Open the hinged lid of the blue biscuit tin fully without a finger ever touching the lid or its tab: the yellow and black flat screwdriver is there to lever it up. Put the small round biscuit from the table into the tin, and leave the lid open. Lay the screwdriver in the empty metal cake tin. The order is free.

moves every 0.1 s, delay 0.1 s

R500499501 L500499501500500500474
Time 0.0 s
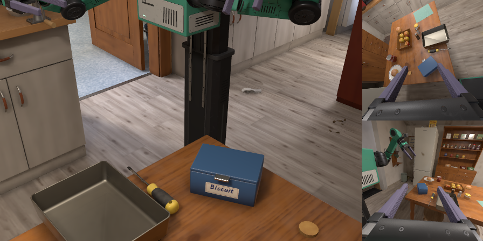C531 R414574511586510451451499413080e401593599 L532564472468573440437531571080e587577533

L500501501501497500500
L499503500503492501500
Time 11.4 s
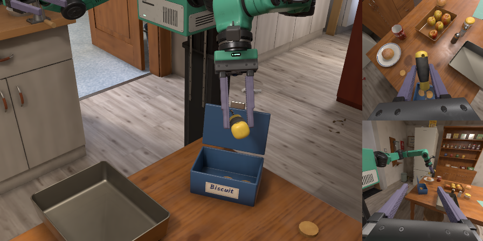C531 R414573511586510451450500413080e401593599 L525603408504582443400506502034e569564497

L453508478503485509500
L449510489503484509500
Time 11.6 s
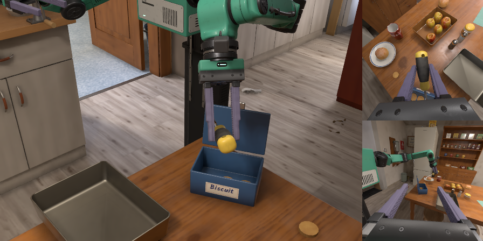C531 R414574511586510451450500413080e401593599 L517604400505584446400501493034e558570488

L447513497502484509500
L448517502502484510500
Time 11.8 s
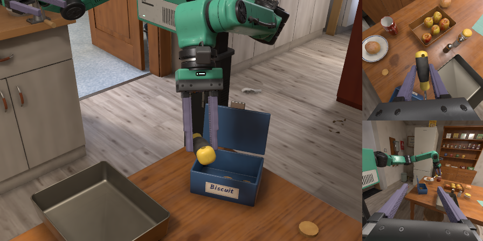C531 R414574511586510451450500413080e401593599 L506607396505586450402495481034e547573482

L450521506502484510500
L452525509501484510500
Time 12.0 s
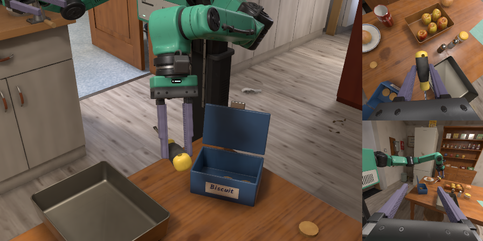C531 R414574511586510451450500413080e401593599 L495611397505588452406488469034e538575480

L456530510501484511500
L464535510501484511500
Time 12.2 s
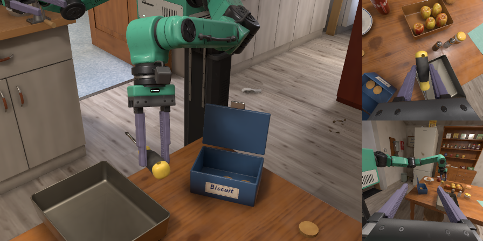C531 R414574511586510451450500413080e401593599 L484617398504588454411482458034e530577479

L473537509500485510500
L483533507499487509500
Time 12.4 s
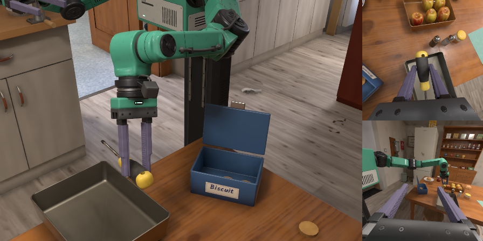C531 R414574511586510451451500413080e401593599 L476624400503589455419476447034e525579479

L491526504499490507500
L497514503500495504500
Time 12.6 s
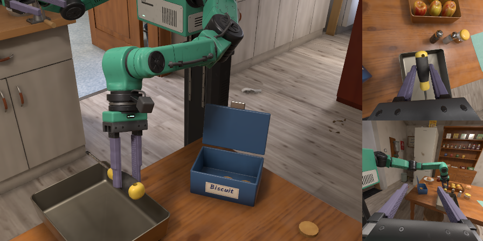C531 R414574511586510451451500413080e401593599 L472632401502589455426470439034e523583480

L500504502
hold
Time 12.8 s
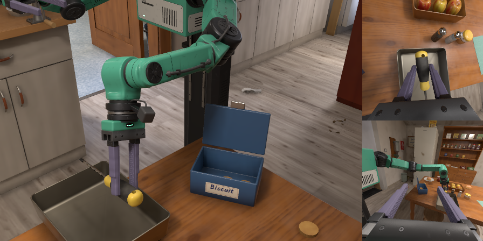C531 R414573511586510451451500413080e401593599 L471636401501589455430468436034e522584480

hold
L500511502
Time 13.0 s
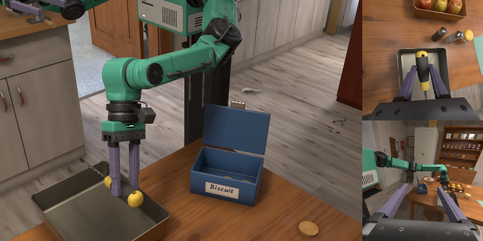C531 R414573511586510451451500413080e401593599 L471637401501589455430468436034e522584480

L500526501
L500536501
